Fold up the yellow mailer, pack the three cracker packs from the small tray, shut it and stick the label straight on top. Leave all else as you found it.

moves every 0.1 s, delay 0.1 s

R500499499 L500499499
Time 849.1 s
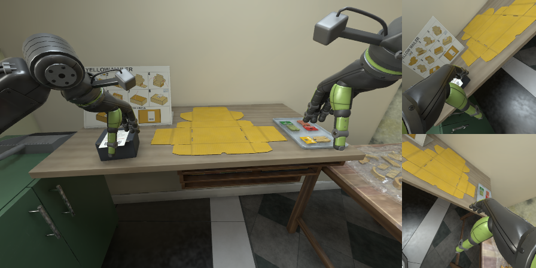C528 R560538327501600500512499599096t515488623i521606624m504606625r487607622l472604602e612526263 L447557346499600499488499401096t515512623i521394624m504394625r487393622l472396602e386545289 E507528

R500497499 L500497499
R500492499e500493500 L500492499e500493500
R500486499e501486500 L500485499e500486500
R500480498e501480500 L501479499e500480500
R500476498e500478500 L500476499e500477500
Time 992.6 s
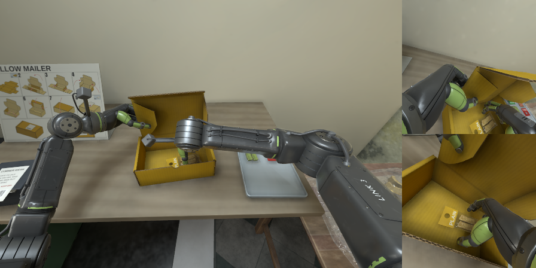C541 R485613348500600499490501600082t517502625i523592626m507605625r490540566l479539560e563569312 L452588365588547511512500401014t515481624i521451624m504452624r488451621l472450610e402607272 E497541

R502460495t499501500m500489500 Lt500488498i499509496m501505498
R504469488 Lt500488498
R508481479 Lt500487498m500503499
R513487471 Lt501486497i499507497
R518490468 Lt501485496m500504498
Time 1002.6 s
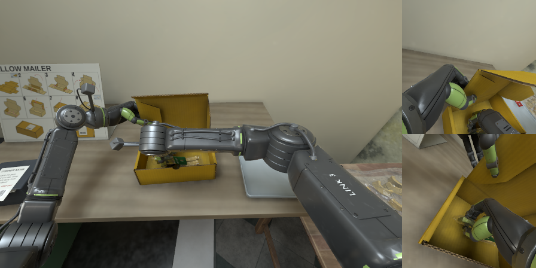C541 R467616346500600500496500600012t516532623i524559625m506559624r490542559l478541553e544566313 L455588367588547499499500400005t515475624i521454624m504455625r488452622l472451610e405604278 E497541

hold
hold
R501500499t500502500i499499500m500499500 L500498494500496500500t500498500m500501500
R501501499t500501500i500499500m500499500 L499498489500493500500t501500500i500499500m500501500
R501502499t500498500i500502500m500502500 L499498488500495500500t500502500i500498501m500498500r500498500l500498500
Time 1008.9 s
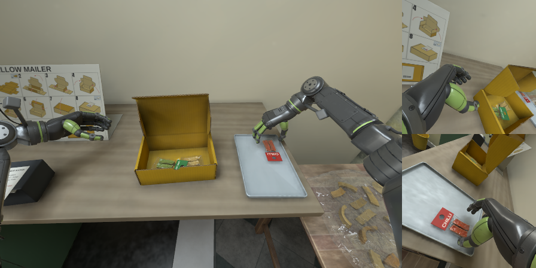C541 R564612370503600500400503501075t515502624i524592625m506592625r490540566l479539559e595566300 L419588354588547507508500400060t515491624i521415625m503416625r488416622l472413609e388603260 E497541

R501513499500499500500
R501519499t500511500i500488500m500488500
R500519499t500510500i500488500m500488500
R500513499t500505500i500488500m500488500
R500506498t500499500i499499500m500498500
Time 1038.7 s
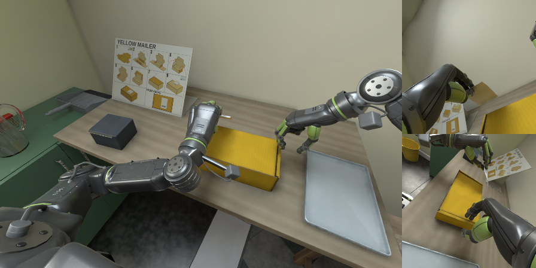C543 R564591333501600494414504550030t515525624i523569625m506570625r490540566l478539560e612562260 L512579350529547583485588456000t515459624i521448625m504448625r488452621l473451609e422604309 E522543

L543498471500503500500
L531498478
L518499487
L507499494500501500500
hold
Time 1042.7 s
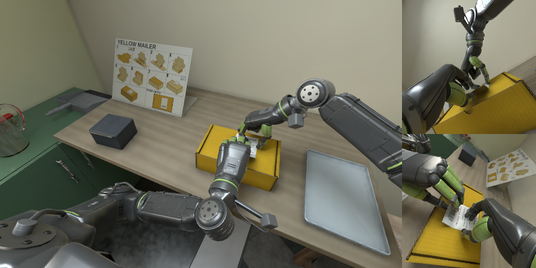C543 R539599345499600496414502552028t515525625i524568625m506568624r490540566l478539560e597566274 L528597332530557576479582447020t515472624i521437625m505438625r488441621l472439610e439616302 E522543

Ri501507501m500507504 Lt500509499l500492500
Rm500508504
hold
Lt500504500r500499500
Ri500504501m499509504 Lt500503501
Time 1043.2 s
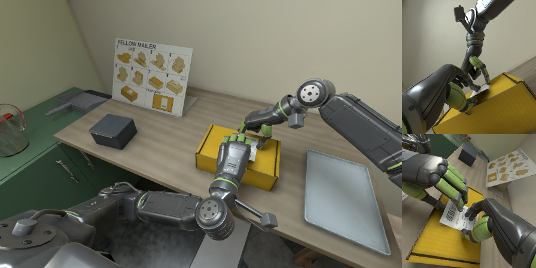C543 R539599345499600496414502552030t515525625i524571626m506568625r490540566l478539560e597566274 L528596332530557577479582447034t515480623i521431625m505431625r488431621l473428609e439616302 E522543

L499500498
Ri500503501m500510504 L499499498t500502501m499500500
Rm500510504 L498498496t500501501
Ri501502500 L497497494t500500501
L496496490
Ri500501500m500511504 L495494487t500498500
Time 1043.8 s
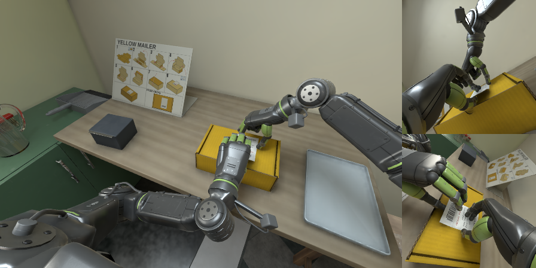C543 R539599345499600496414501552030t515524625i524571626m506568625r490540566l478539560e597566274 L527596331530557577479582447034t515480625i521431625m504431625r488430621l473428609e439616302 E522543

L494494486t500496500
R501508499i500499500 L492494486500499500500t500496500
R501501499m501512504 L486492493499495500500
R501494499i500498500 L479489504499491500500
R500491499 L475488514500491500500
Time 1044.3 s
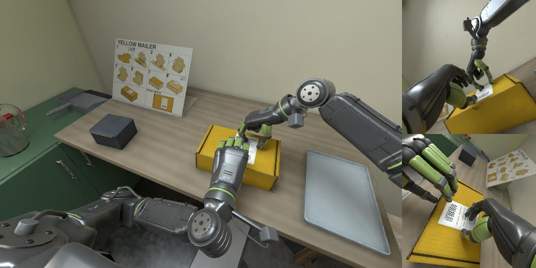C543 R540599345500600495415502552031t515524625i524572626m506569626r490540566l478539560e597566274 L523593325528557577481582446031t515476625i521431625m504431625r488430621l473428609e440618300 E522543

R499491497i500498500m500504501 L473488522501493500500
R496493490m500494498 L473490532501498500500
R493496481m500491497 L474493541500502500500
R491498475m500492497e511498492 L474494546500504500500
R490499473 L475495545500504500500e450465508
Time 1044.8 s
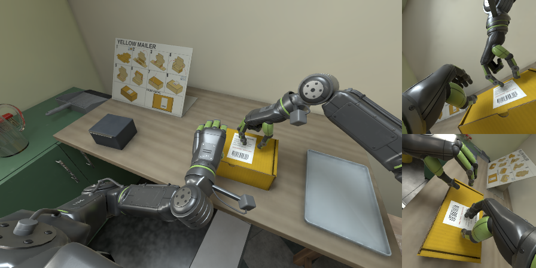C543 R538596341500600494415503552032t515524625i524569626m507574627r490540566l478539560e599565272 L510588339522558579485582444030t515476625i521431625m504431625r488430621l473428609e427611303 E522543

R493503478 L480496535501503500500
R495508485499500500500 L486496524501502500500
R498512492 L494498512
R499512495
R500508497 L500499499500500500500
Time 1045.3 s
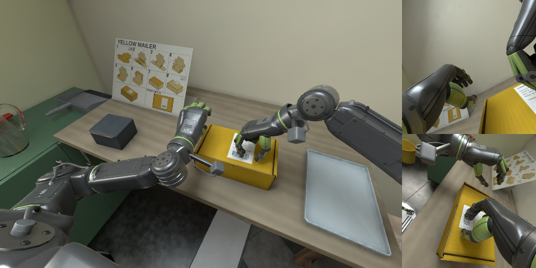C543 R535599332501600494415504552030t515524625i524569626m507570625r490540566l478539560e603566269 L501587356526557578482582445030t515476625i521431625m504431625r488430621l473428609e409599305 E522543

hold
Ri500501500
Rm500501502 L501500499
R502504498t500494500i499507500m500507502 Lt500505500i500494500m500494500r500494500l500495500
R502499498t500485500i499519499m500519502 L498498500t500515500i500485500m500485500r500486501l500485500
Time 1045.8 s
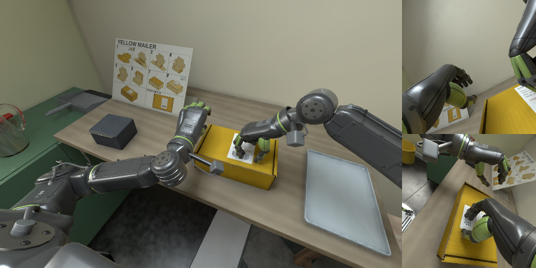C543 R534599332500600495415503552029t515524625i524569626m506568624r490540566l478539560e604567268 L501587356526557578482582445030t515476625i521431625m504431625r488430621l473428609e409599305 E522543

R502493498i499521499m500522502 L495496501r500486500
R500488499i500512499m500521500 L492495502
R501485498i501500500m500507499 L489494503
R511486494m500496500 L486492504
R523486490i500496501m500493500 L485491504
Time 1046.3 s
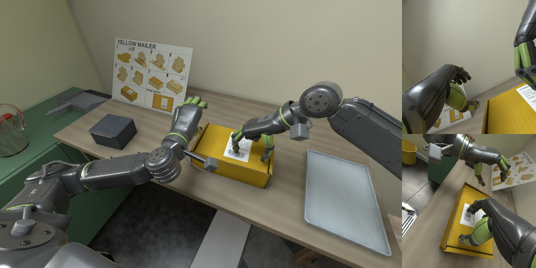C543 R535595331501600493415504552064t515510625i524587625m506591625r490540566l478539560e604565269 L496585357526558578482582445060t515491625i521416625m504416625r488415621l473413609e405596304 E522543

R539484485 L486491504
R550480481i500499500 L486492505
R554479479m500499500 L488493504
R550480480 L490494503
R539484484e516492476 L492496502
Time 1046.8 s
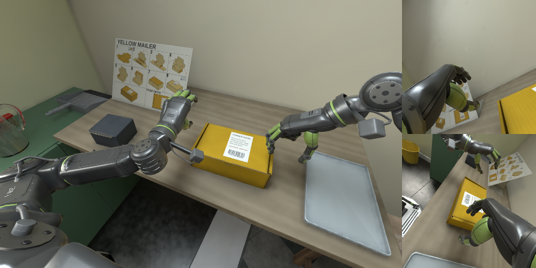C543 R558586322501600494415504552060t515509625i524584625m506585625r490540566l478539560e614562257 L489581361526558578482582445060t515491625i521416625m504416625r488415621l473413609e397589302 E522543

R527489489 L494497501
R513494494
R504497498 L499499500
R500499499500500500500
hold
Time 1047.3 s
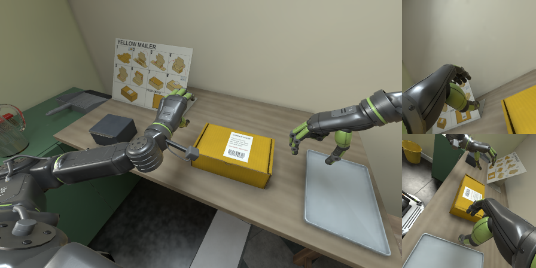C543 R568582318501600493415504552060t515509625i524584625m506585625r490540566l478539560e619560249 L487581361526558578482582445060t515491625i521416625m504416625r488415621l473413609e394586301 E522543

hold
R500499499
L500498498
R499499499 L501498498
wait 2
L500499498
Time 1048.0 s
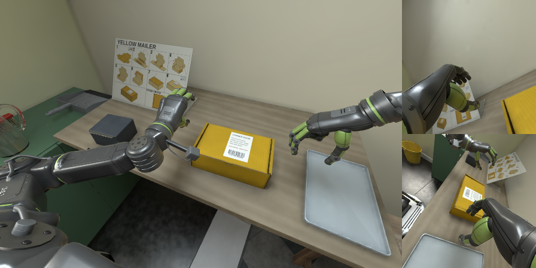C543 R568582318501600494415504552060t515509625i524584625m506585625r490540566l478539560e619560249 L487581361526558578482582445060t515491625i521416625m504416625r488415621l473413609e395586301 E522543

hold
hold
hold
hold
hold
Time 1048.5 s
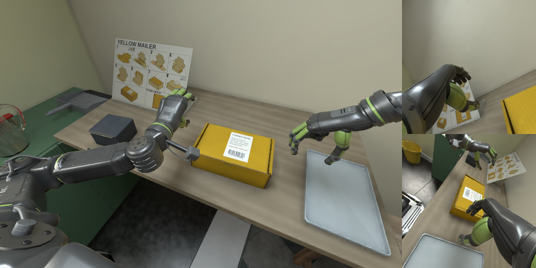C543 R567582318501600494415504552060t515509625i524584625m506585625r490540566l478539560e619560249 L487581361526558578482582445060t515491625i521416625m504416625r488415621l473413609e395586301 E522543

hold
hold
hold
hold
hold
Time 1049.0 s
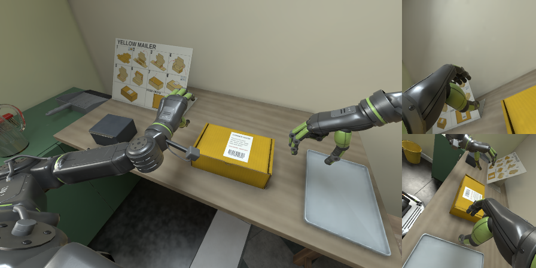C543 R567582318501600494415504552060t515509625i524584625m506585625r490540566l478539560e619560249 L487581361526558578482582445060t515491625i521416625m504416625r488415621l473413609e395586301 E522543

done
